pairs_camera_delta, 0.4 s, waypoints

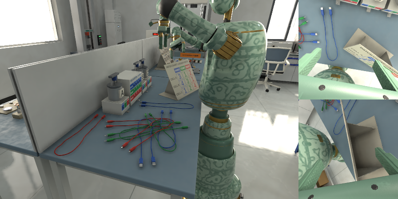R 223 -359 1352, -1 95 -30, -67 22 71, 110. L 91 -351 1124, -1 92 40, 32 -38 87, 110. Base. Camera 499, 1 -92 -40

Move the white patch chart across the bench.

R: position x=+0 y=+22 z=-1 rotation rx=-0.3 ry=+0.1 rz=-0.1 grip=-60 | L: position x=+0 y=+0 z=+0 | base forward=+0 left=+0 turn_left=+0.0
